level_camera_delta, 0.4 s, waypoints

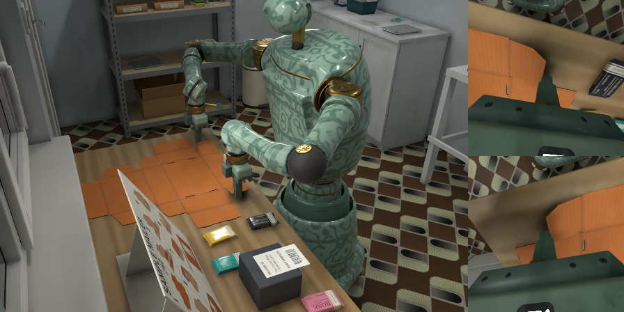R -140 800 1467, 0 100 -1, 39 -1 -92, 0. L 6 800 1122, 0 100 -1, 39 -1 -92, 0. Base. Camera 827, 0 51 86, 100 1 0

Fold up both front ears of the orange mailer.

R513464471493500498500 L487464528506500503500 B500500500
